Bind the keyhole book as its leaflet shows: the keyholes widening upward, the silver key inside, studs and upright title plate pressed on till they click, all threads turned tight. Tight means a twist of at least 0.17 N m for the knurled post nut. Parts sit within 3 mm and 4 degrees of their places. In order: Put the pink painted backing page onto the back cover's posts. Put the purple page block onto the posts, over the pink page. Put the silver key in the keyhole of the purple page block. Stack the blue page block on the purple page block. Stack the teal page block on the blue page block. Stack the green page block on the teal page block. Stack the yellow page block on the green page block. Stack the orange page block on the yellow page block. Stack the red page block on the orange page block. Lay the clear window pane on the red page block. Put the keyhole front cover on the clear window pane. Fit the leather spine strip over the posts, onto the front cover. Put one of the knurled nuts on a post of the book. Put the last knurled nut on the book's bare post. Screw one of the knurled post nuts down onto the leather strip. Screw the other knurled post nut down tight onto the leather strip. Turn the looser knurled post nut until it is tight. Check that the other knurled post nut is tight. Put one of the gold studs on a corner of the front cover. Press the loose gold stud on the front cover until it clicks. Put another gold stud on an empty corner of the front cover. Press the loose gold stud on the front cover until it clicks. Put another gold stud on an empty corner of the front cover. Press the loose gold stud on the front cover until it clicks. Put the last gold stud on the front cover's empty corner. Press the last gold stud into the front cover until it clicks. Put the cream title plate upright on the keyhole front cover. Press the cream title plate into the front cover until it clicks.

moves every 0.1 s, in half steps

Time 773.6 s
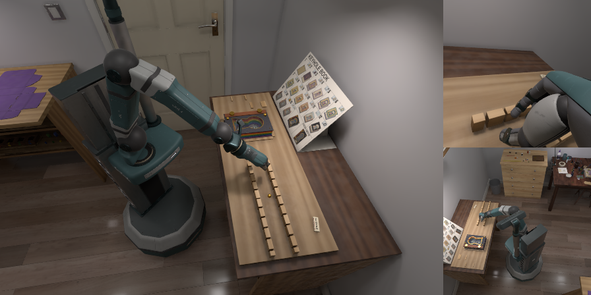C550 R538680372531591528575495434011t515528625i516565626m506544574e429584392

R517504422515530489500
R515506419515530489500
R513506421513530489500
R512506425513528487500
R507504438509522490500
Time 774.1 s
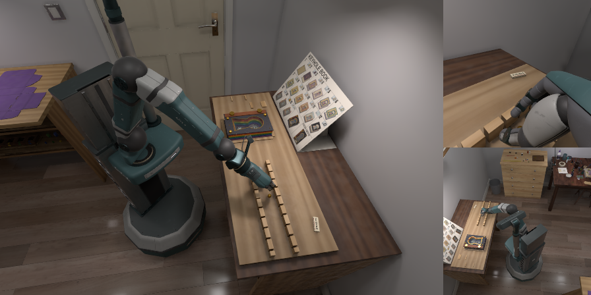C550 R543681353548583529553499415011t515528625i516565626m506544574e436586386

R502504455506516493500
R500500473
hold
hold
R498500500500500500500
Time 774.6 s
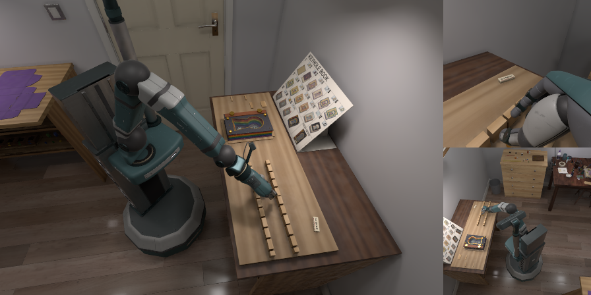C550 R544682347552581528547500412011t515528625i516565626m506544574e437587384

R500502500t500499500
R500514500
R500530498
R500536498
R500532500
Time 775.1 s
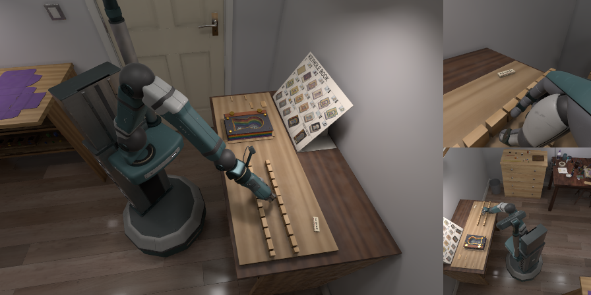C550 R544687347552581528547500412012t515528625i516565626m506544574e440589383

R498528500
R498524500
R498516500
hold
R500500500
hold
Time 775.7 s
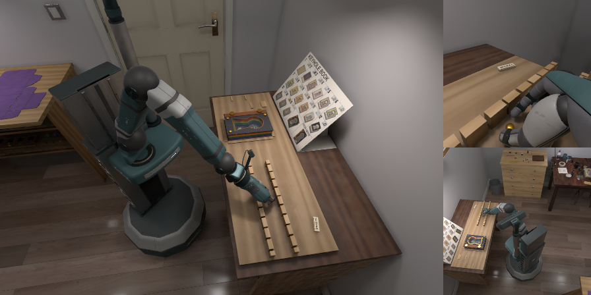C550 R544692347552581528547500412012t515528625i516565626m506544574e443590381

hold
R500506500
R500510500502502500500
R502514499
R502512499
R500508498
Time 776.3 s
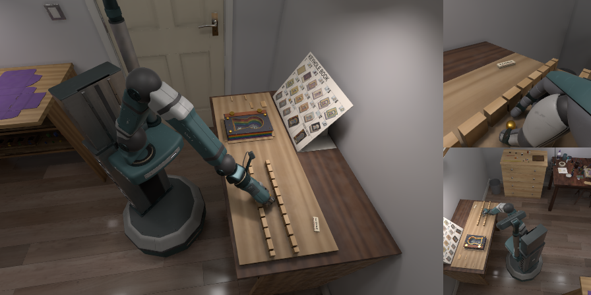C550 R544694347552580528547501411012t515527625i516565626m506544574e444591381

hold
R500504500t500506500i500494500
hold
Rt499507500i500493500
Rt499507499i501493499
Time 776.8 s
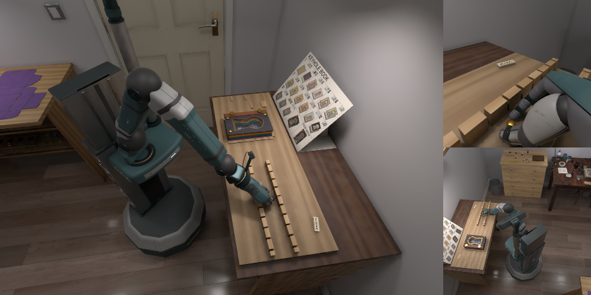C550 R544694347552580528547501412006t516531626i516559626m506544574e444591381

Rt499508499i501493500
Rt499507499i501497500
Rt499507498i500496498
Rt499510497i501493497m500500497
hold
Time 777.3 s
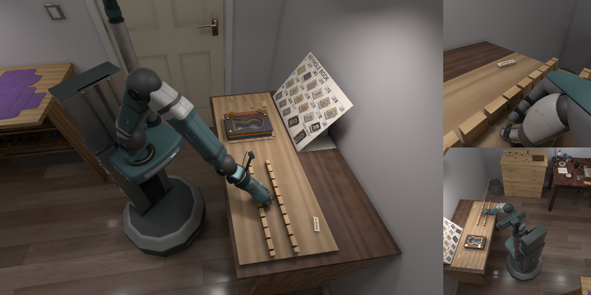C550 R544694347552580528547501412003t517533625i516556626m506544572e444591381

Rt499511497i501492498m500500497
Rm500500497
hold
Rm500500497
R500502498
R500498498m500500497
R500494498
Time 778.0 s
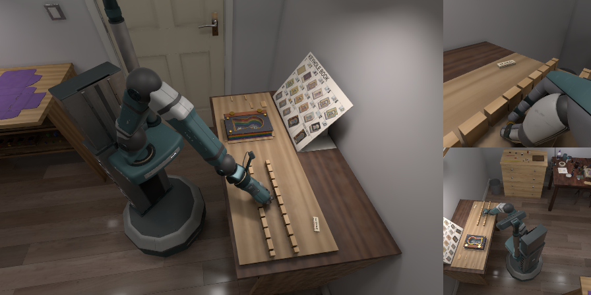C550 R544694347552580528547501411002t516533625i516556626m506544567e444591381

R500490498t500509498i501493498m500500498
R498488500t500506498i501494498
R498486500i501498499m500500501
R500480500m500500502
R502468500i500499500
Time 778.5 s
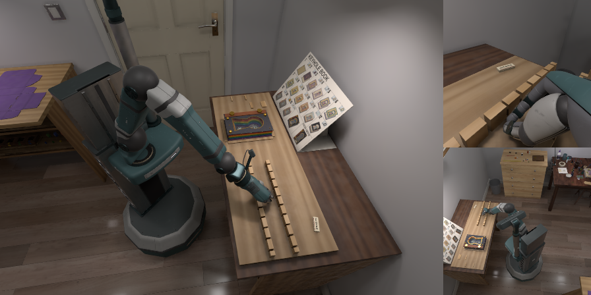C550 R544690346552580528546501411000t516539623i517552625m506544566e442590382

R500460500t499500501i499500501m500499508
R500460500t500502501i500498501
R500468500t500503501i500498500
Rt500501499
R500496500t500505498i501494498m500500499
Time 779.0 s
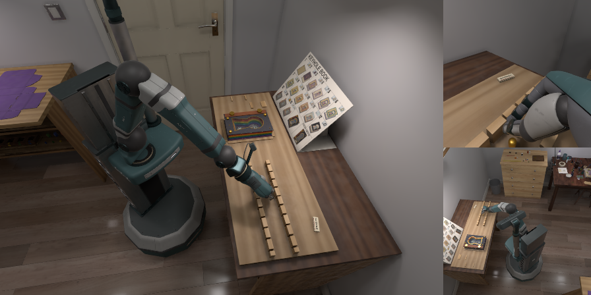C550 R544682347552580528546501411000t515539625i517552626m506543574e437587384

Rm500500497
Rm500500497
Rt500505499i500498499m500500497
Ri500499500m500500499
Rt500505499i500501500m500500501
Rt500504499
Rt500504499
Rt500503499i500501500m500500501
Rm500500502
hold
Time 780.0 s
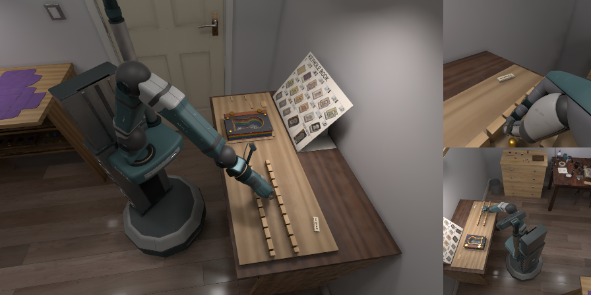C550 R544682347552580528547501411000t515539625i517550625m506543573e438587384

hold
hold
hold
hold
hold
hold
hold
hold
Rt500503499
hold
hold
hold
hold
hold
hold
hold
hold
Rm500500499
hold
hold
hold
hold
Ri500502500
hold
hold
hold
Ri500502500
hold
hold
hold
hold
hold
hold
hold
Rt500502499
hold
Rt500503499
Rt500504499i500501500
Rm500500499
hold
hold
hold
hold
hold
Rt500503499
Ri500502500
hold
hold
hold
hold
hold
hold
hold
hold
Rm500500499
hold
hold
hold
Ri500502500
Ri500502500
Ri500502500
Ri500502500
Ri500502500
Ri500502500
Ri500502500
Ri500502500
Ri500502500
Ri500502500
Ri500502500
Ri500502500
Ri500502500
Ri500502500
Ri500502500
Ri500502500
Ri500502500
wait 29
Rt500500499i500505501m500500501
Rt500494500i500512502m500500502
Rt500488499i498517501m500500503
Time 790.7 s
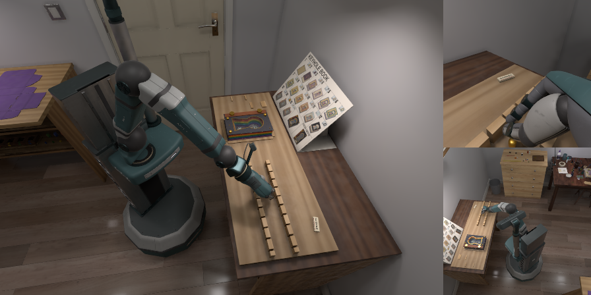C550 R544682347552580528547501411000t515535624i518554627m506543572e438587384

Rt500489500i497516500
Ri498509498
Rt500498500
Ri499501500
Rt500501500
R498502500497498503500
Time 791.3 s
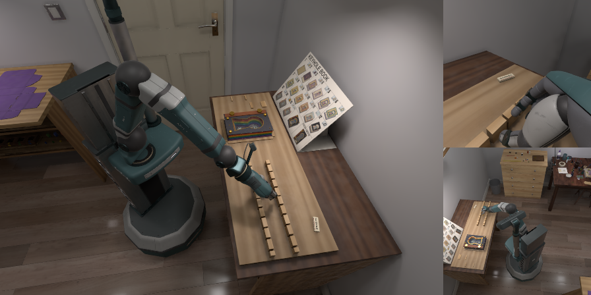C550 R544682347552580528547501411014t515527624i515567626m506543574e438587384

R499504498494494507500
R499510498493492511500
R497516497493490513500t500501501
R499524498
R499534498t500501500
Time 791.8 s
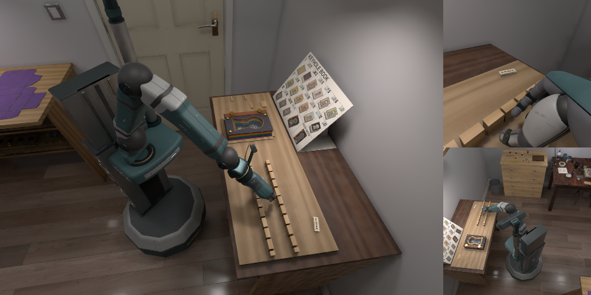C550 R543686346544586527552500415013t515528625i515567626m506543574e439588383

R500536500
R500530500
R500524500
R500520500
R498512500
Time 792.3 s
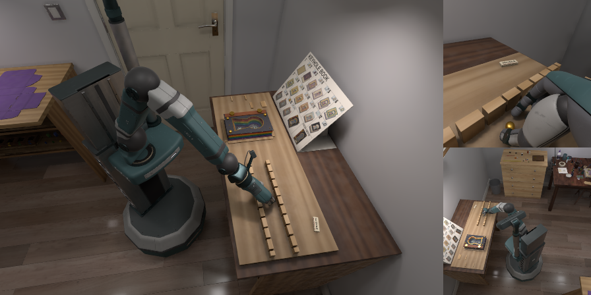C550 R543693346544586527552500415012t515528624i515567626m506543574e444591381

hold
hold
Rt500504500i500495500
hold
Rt500504500i500494499
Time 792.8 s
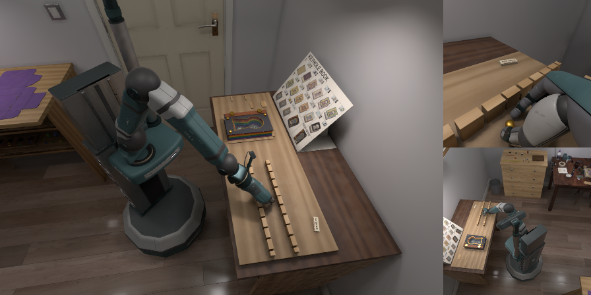C550 R543694346544586527552500415007t515532624i515564626m506543574e444591381

Rt500504500i501493499
Ri501494500
Rt500504500
Rt500502499i500498499
Rm500500498
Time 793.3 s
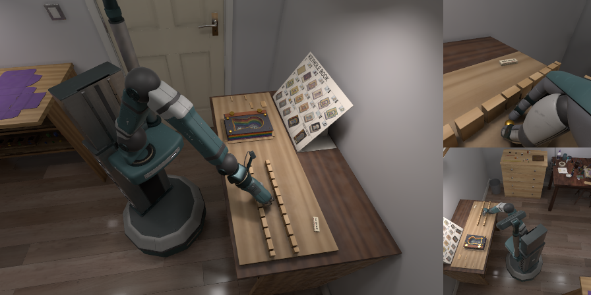C550 R543694346544586527552500415003t515533624i516559626m506543574e444591381

hold
Rm500500497
hold
hold
R499500514500496502500t500503500
R497502530500494502500i500498499m500500499
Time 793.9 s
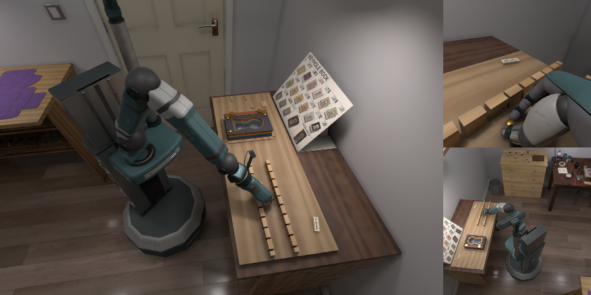C550 R543694348543586528554500416002t515534624i516559625m506543571e444591381

R496502542500492500500
R496502552500490500500m500500499
R494502558500488500500m500500499
R493502564500488500500
R493502566500486502500
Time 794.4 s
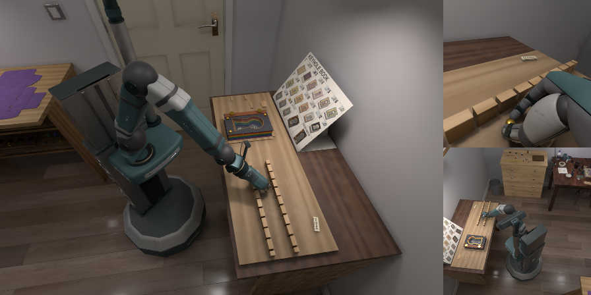C550 R541694362540586531561500421002t516535624i516560625m507544570e441589385

R494500568500486502500
R494502568499484504500
R494500568497484503500
R494500568497484503500
R492500568497482503500
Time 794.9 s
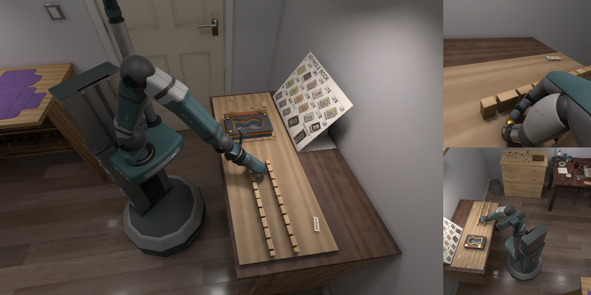C550 R539694379533588534572500431002t516535624i516560625m507544570e439587391

R492500568497482503500
R491502566497484503500
R489502563497484503500
R490500559498484501500
R491500553498486501500
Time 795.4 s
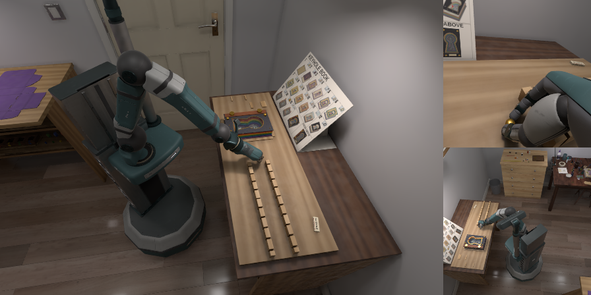C550 R536694395526590536582499442002t516535624i516560625m507544570e436586395

R492500543500488502500
R494502527
hold
hold
R501500502
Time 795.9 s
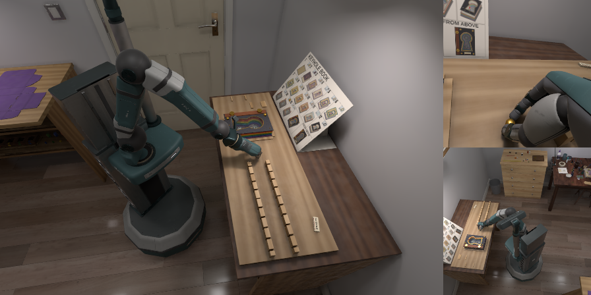C550 R534694399524590537584500445002t516535624i516560625m507544570e435585396

Rt499500500
R502502500500500500500t500501500i500499500
Rt500499500i500501500
R500502500t500497500i499504500
Rt500496500i500505500
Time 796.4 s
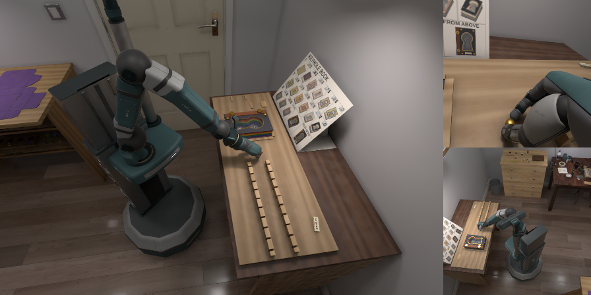C550 R535694399524590537584500446004t515534624i515562625m507544570e435585396

Rt500496500
Rt500496500i500501500
Rt500496500
R500498500t500496501
R500482500
R500468500498498500500t500497500
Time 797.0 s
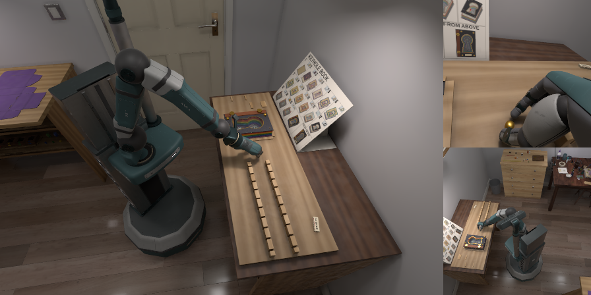C550 R535692399524590537584500446010t516528625i515564625m507544569e434585396

R500470500491492502500t500499500i500501500m500500502
R502480500486484505500
R504490501482478506500m500499503
R503492503478474507500m500500502
R503494503477472509500m500500502
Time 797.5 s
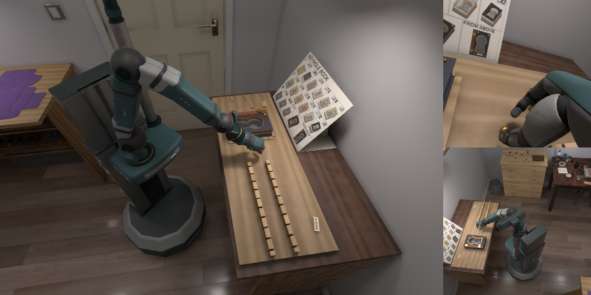C550 R535688399513596525592497462012t516528625i516565625m507543573e431584396

R503494503478472507500
R503496503478470507500m500501502
R503496503478470507500
R503496503478470507500
R501496502480472508500
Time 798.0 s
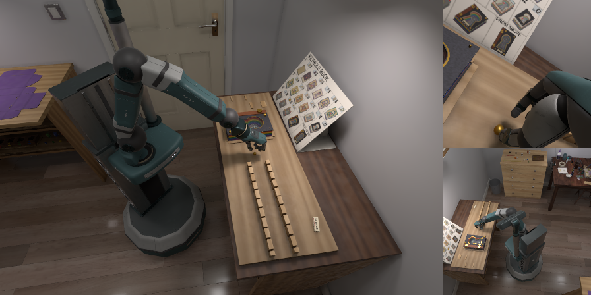C550 R535687399502600507599498489012t516528625i516565625m507544575e433584397

R501496502485478505500
R501496502489486504500
R500498502496492501500
hold
R500500500500500500500
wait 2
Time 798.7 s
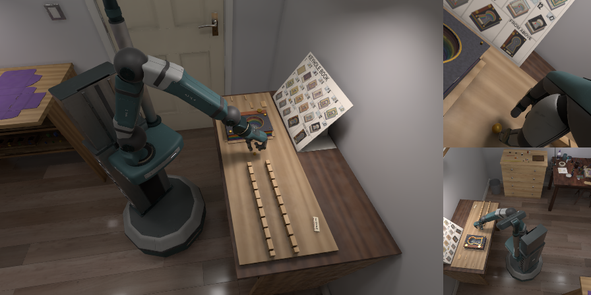C550 R535686399500600500600500498012t516528625i516565625m507544575e433585397

Rt499496501i499506502
Rt499484502i499519502
Rt500471501i500529501
Rt500467498i500530498
Rt501476496i501521496
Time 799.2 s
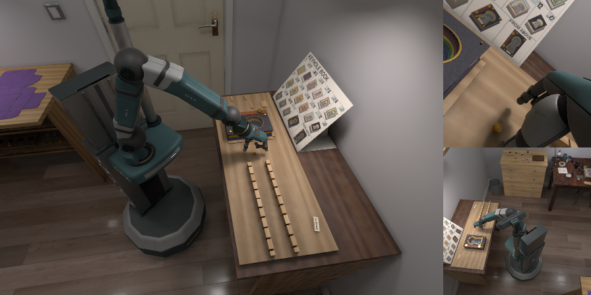C550 R535686399500600500600500498061t515496625i515599626m507544575e433585397

Rt500487497
hold
hold
R500520500t500505501i500494501
R501540502t500514501i500488501
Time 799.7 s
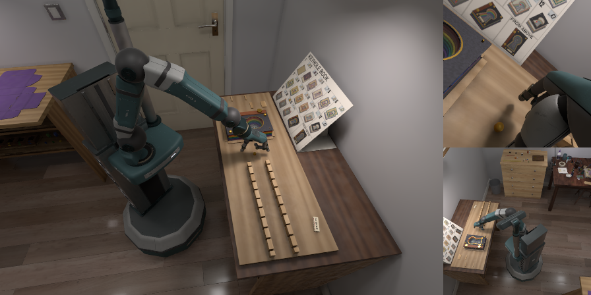C550 R535689399500600500600500498066t515491624i515600626m507544575e434585397

R501546502t500515500i500488501
R500542502t500513496i500492498
R500532500t500511489i500491489
R498530500500500502500t501513484i501488482
R502528499t500505494i500493493
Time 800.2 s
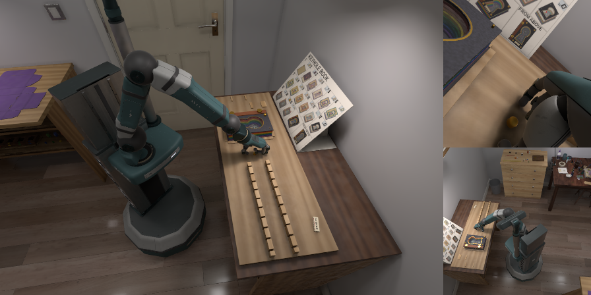C550 R536697400500600500600500498035t516513611i516581612m507544575e440587397

Rt500507492i500495492
Ri500496496
hold
Rt501505499i501496499
Rt501505500i501495500
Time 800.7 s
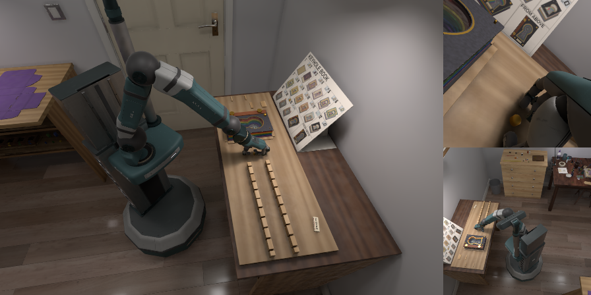C550 R536699399500600500600500498025t516520606i516575607m507544575e441588397

Ri501495500
Ri500495500
Rt500501500i500495500
Rt500501500i500495500
Rt500496500i501495500
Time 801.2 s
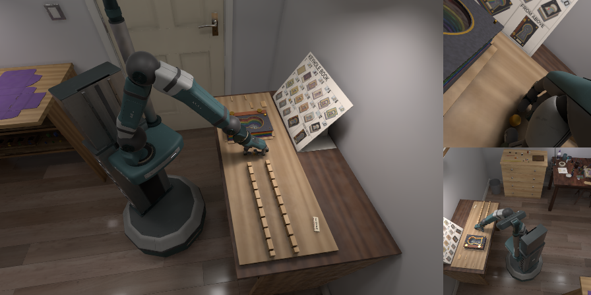C550 R536698399500600500600500498018t517523607i517567607m507544575e441588397

Ri501495500
Ri501495500
Ri500495500
Ri500495500
Ri500495500
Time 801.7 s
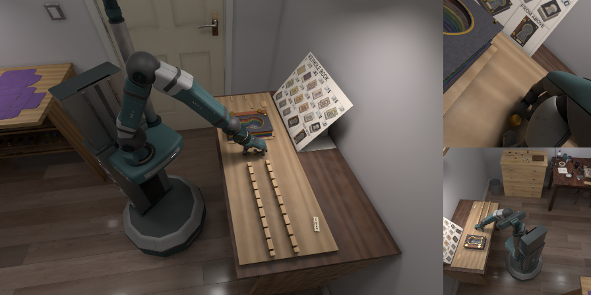C550 R536698399500600500600500498018t517519607i518559608m507544575e441588397

Ri501495500
Ri501495500
Ri501495500
Ri500495500
Rt500503499i500499499m500500499
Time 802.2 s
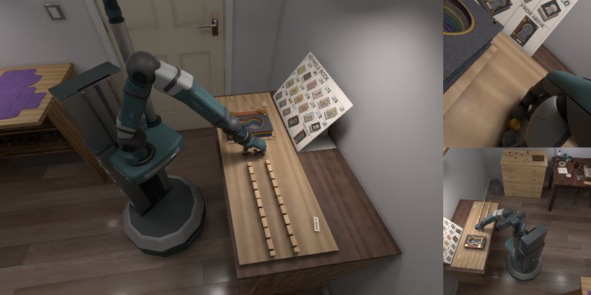C550 R536698399500600500600500498014t517519607i519552608m507544575e441588397

Rt500505500i500498500
Rt500505500i500499500
Rt501505500m499500500
Rt501505500
Rt500501500
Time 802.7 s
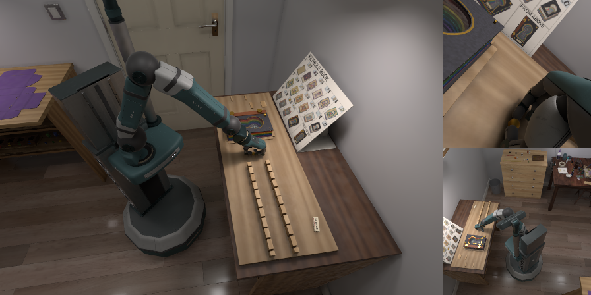C550 R536698399500600500600500498006t517527607i519552608m506544574e441588397

Rt500501499i501497498m500500499
Rt500501499i501495498m500500497
Rt500503499i501495498
Rm500500497
Rm500500497
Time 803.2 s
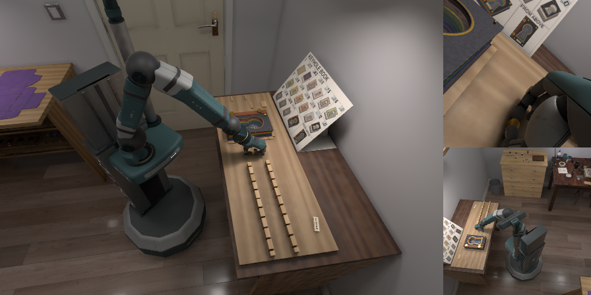C550 R536698399500600500600500498006t517527607i520551608m506544570e441588397

Rm500500497
Rm500500497
R500496500
R500488500m500500497
R500476500
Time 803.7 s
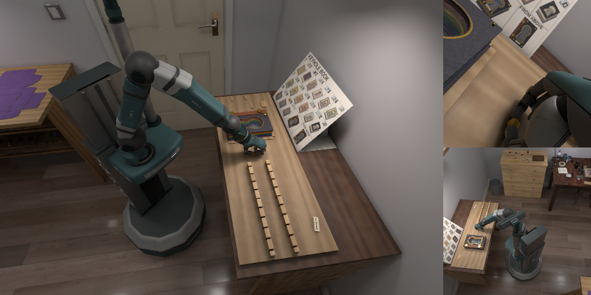C550 R536697399500600500600500498006t517527607i520551609m506544566e440587397

R500464500
R511458513500496500500
R530458536500492500500
R547462561500488500500
R558464577500484500500
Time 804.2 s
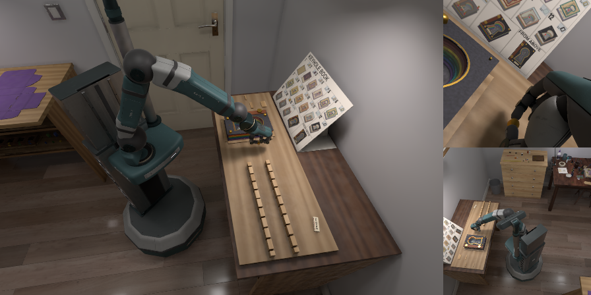C550 R543686408500600500600500505006t517527607i520551609m506544565e439587399

R558466586500484500500
R555468589500484500500
R545472580500486498500
R531480561500490498500
R517488539
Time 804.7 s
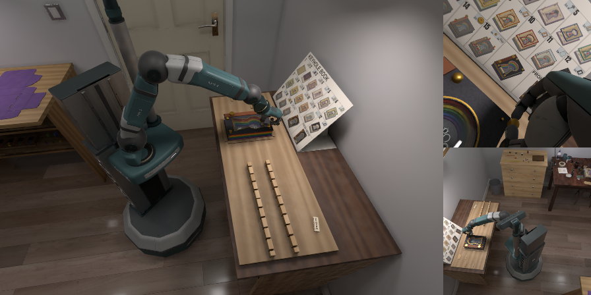C550 R555679427500600500598500517006t517527607i520551609m506544565e447591404

R508496518500498500500
R501498506
R500498502500500498500
hold
hold
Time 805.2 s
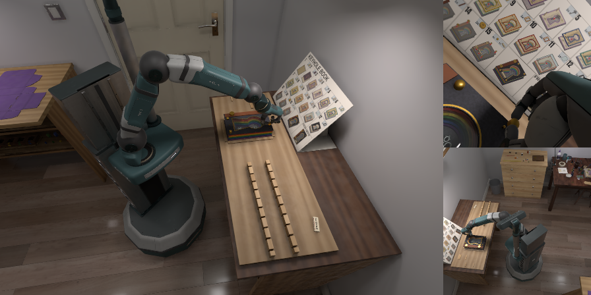C550 R555679429500600500598500518006t517527607i520551609m506544565e448591405

R504514499
R508528500
R508528500
R504522499
R500514498
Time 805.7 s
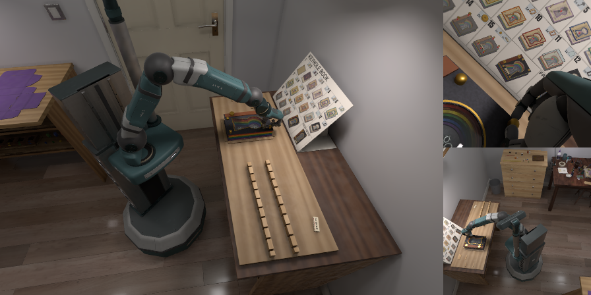C550 R557684429500600500598500518006t517527607i520551609m506544565e451593406

R500512500
R500508500
hold
hold
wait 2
R498502500
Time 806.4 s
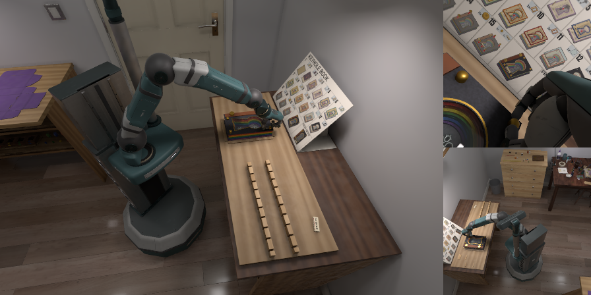C550 R557685429500600500598500518006t517527607i520551609m506544565e451594406

hold
hold
Rt499501499i500496497
Rt500501500i500499499
Rt500499500i500501500
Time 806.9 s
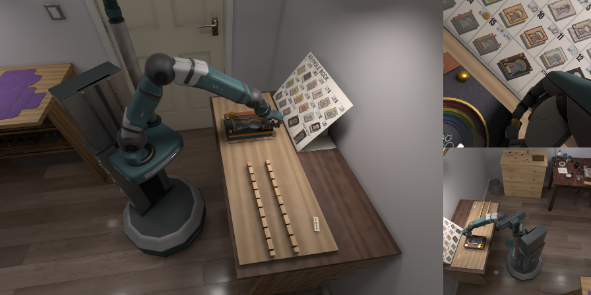C550 R557686429500600500598500518006t517527607i519552608m506544565e451594406

R500502498t500496501i500503501
Rt499494500i500505500
Rt498490501i499519499m500499504
Rt499496499i498518499m500500506
Rt500502499i498510499m500500506
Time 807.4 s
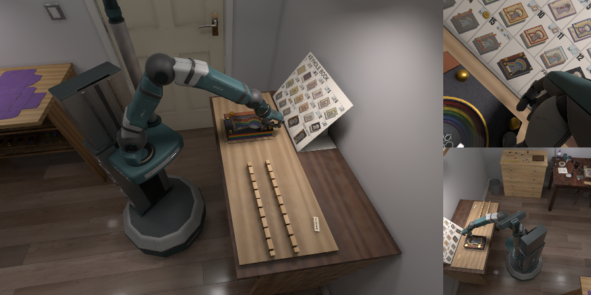C550 R557686428500600500598500518023t516519607i518570608m506544570e451594406

R500498500t501506499i499501500m500500505
R500488500t501505500
R498478500m500500502
R494476499
R492478500m500500501
